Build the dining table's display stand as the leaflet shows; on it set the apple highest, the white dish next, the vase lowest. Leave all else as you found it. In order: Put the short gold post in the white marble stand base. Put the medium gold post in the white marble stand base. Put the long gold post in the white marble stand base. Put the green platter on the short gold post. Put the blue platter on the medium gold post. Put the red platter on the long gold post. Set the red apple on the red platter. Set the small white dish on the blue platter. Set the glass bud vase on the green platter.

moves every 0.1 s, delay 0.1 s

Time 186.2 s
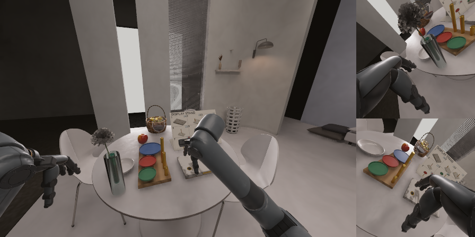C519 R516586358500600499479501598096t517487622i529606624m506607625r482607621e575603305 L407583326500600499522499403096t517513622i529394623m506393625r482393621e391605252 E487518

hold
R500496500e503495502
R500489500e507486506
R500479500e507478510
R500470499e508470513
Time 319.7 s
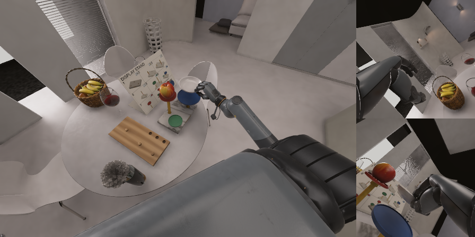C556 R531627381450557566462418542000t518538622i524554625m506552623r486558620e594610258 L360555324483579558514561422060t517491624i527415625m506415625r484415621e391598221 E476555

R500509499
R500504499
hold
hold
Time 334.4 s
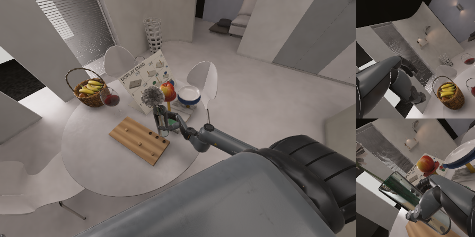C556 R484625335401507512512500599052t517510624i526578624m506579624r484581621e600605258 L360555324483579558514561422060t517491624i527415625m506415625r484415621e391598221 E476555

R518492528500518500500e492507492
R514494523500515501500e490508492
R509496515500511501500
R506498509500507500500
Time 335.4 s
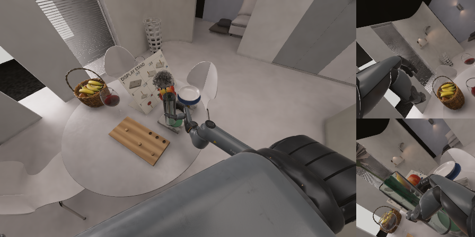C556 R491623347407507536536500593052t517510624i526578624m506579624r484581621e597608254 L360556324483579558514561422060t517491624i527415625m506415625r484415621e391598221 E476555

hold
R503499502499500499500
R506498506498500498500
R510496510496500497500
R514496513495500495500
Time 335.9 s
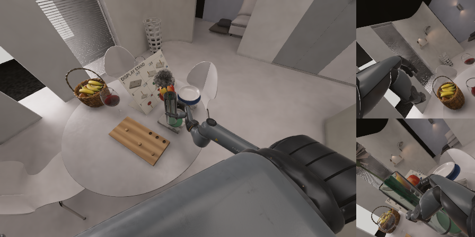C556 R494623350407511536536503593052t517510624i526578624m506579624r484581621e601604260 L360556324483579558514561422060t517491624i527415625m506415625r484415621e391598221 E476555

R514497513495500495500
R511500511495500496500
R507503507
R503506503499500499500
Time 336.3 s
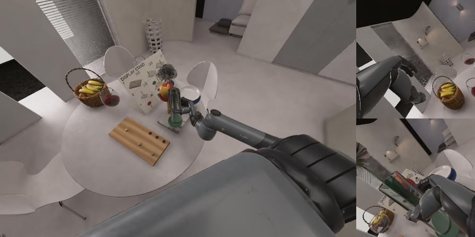C556 R499623354408518535536507593052t517510624i526578624m506579625r484581621e607596269 L360556324483579558514561422060t517491624i527415625m506415625r484415621e391598221 E476555

R501506501
R500505500
R500503500
R500502500t502525496i499485497m500491498r500496500
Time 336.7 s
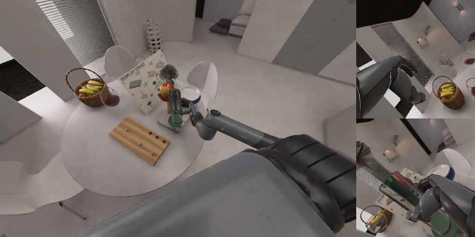C556 R499626355408519535537507593052t517510624i526578624m506579625r484581621e606597269 L360556324483579558514561422060t517491624i527415625m506415625r484415621e391598221 E476555

R500500499t501509500i500495500m500497500r500499500
R500498499t500499500i500501500m500501500r500501500
Rt500499500r500502500
Rt501499500i500502500m500502500r500502500
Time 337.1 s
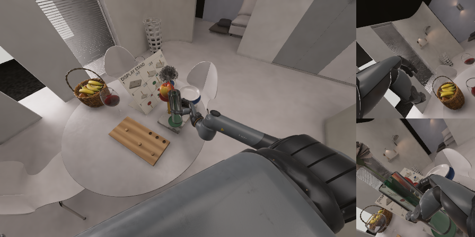C556 R499626355408519535537507593056t516507624i527580625m506580625r484582621e606597269 L360556324483579558514561422060t517491624i527415625m506415625r484415621e391598221 E476555

Rt501499500i500502500m500502500r500503500
Rt500495500i501507500m500507500r500505500
Rt500491500i501512500m500512500r499510500
R501500500t500488500i501515500m500515500r499513500
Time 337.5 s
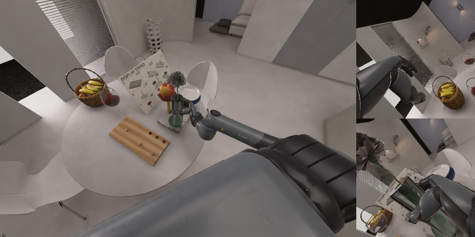C556 R499625355408519535537507593067t517503624i527586625m506587625r484588621e606597269 L360556324483579558514561422060t517491624i527415625m506415625r484415621e391598221 E476555

R504500498t500492500i501511500
R508500497
R514500495r500502500
R520500492
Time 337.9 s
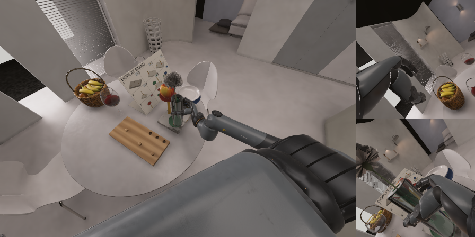C556 R502625353408519535536507593086t517495624i528597625m506598625r483598621e608595266 L360556324483579558514561422060t517491624i527415625m506415625r484415621e391598221 E476555

R523500491
R525500490e509489475
R525498491e509488474
R524495491e508486476
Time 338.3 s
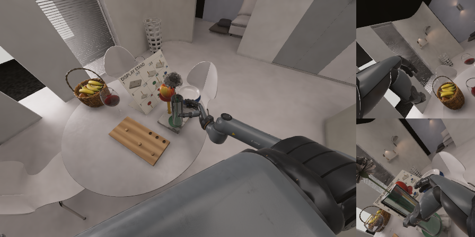C556 R513625349408519535537507593086t517495624i528597625m506598625r483598621e613589256 L360555324483579558514561422060t517491624i527415625m506415625r484415621e391598221 E476555

R522488491e510481480
R521481492500500500500e511476483
R520475493
R518472493
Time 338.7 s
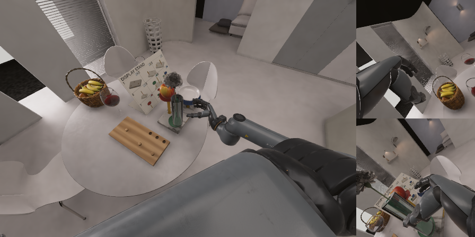C556 R523617346408519535537507593086t517495624i528597625m506598625r483598621e618578249 L360556324483579558514561422060t517491624i527415625m506415625r484415621e391598221 E476555

R514474494
R510480496e503486486
R506488498e500497486
R503494499e499501491
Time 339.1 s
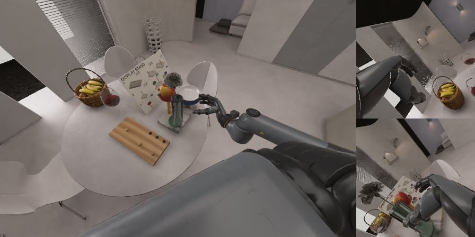C556 R527609344408519535537507593086t517495624i528597625m506598625r483598621e620570244 L360556324483579558514561422060t517491624i527415625m506415625r484415621e391598221 E476555

Re499502496
hold
hold
hold
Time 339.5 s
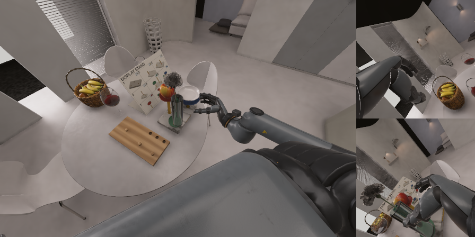C556 R527608343408519535537507593086t517495624i528597625m506598625r483598621e619571243 L360555324483579558514561422060t517491624i527415625m506415625r484415621e391598221 E476555

R500504500501500500500
R499509500502500501500
R497516501502500502500e490523493
R495522501503500503500e485531490
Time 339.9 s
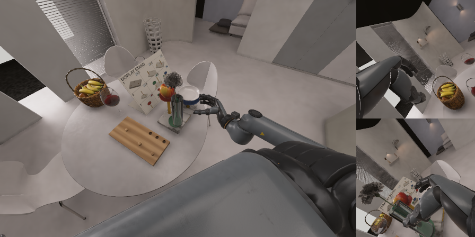C556 R527612344408517535536505593086t517495624i528597625m506598625r483598621e617577241 L360555324483579558514561422060t517491624i527415625m506415625r484415621e391598221 E476555

R494526501504500503500e477539483
R494528501504500503500e469542479
R494527501504500503500
R494524500503500503500
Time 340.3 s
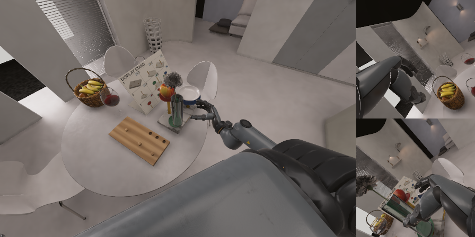C556 R524623344407510536536501593086t517495624i528597625m506598625r483598621e604595232 L360555324483579558514561422060t517491624i527415625m506415625r484415621e391598221 E476555

R495518500502500502500
R497512500501500501500
R500506500
R501502500
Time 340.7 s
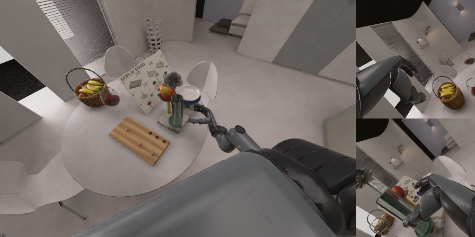C556 R522629344407507536536500593086t517495624i528597625m506598625r483598621e596601229 L360555324483579558514561422060t517491624i527415625m506415625r484415621e391598221 E476555

hold
R500500500
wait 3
R497500501
R493501503
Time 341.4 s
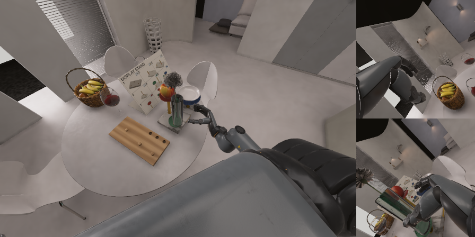C556 R522629344407507536536500593086t517495624i528597625m506598625r483598621e596601229 L360555324483579558514561422060t517491624i527415625m506415625r484415621e391598221 E476555

R487503505
R482504506
R480504507
R478503508
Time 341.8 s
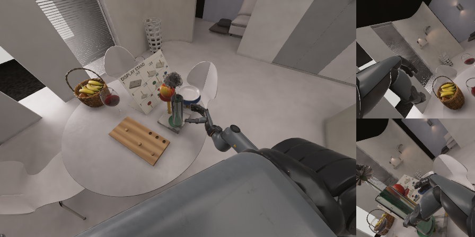C556 R516630346407507536536500593086t517495624i528597625m506598625r483598621e595605234 L360555324483579558514561422060t517491624i527415625m506415625r484415621e391598221 E476555

R479502508
R480502507
R481501506
R483500506
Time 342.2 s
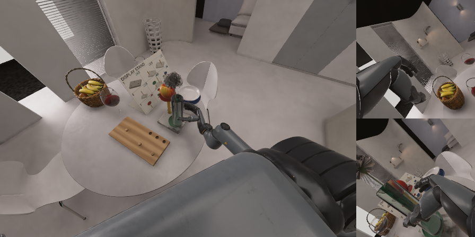C556 R507631350407507536536500593086t517495624i528597625m506598625r483598621e593608242 L360555324483579558514561422060t517491624i527415625m506415625r484415621e391598221 E476555

R488500504500500500500
R492500503t500503500i500497500m500498500r500497500
R495499502t500505500i500495500m500495500r500495500
R498499501r500495500
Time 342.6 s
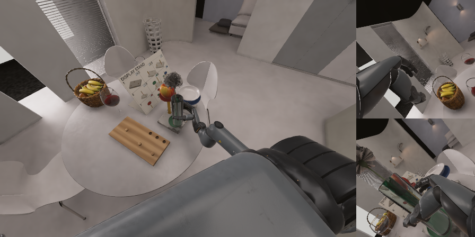C556 R502631352407507536536500593083t517497624i528596625m506597625r483597621e593610246 L360555324483579558514561422060t517491624i527415625m506415625r484415621e391598221 E476555

R499500500t500504500i500495500m500495500r500495500
Rt500504500i500495500m500495500r500495500
Rt500504500i500495500m500495500r500495500
Rt500504500i500495500m500495500r500495500
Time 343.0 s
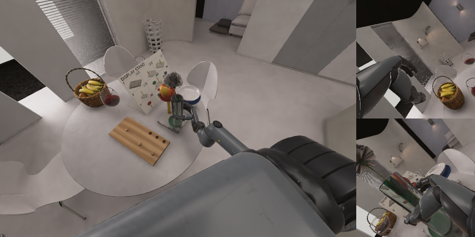C556 R502631352407507536536500593071t517502624i527589625m506590625r484590621e593610246 L360555324483579558514561422060t517491624i527415625m506415625r484415621e391598221 E476555

Rt500504500i500495500m500495500r500495500
Rt500504500i500495500m500495500r500495500
Rt500504500i500495500m500495500r500495500
Rt500504500i500495500m500495500r500495500
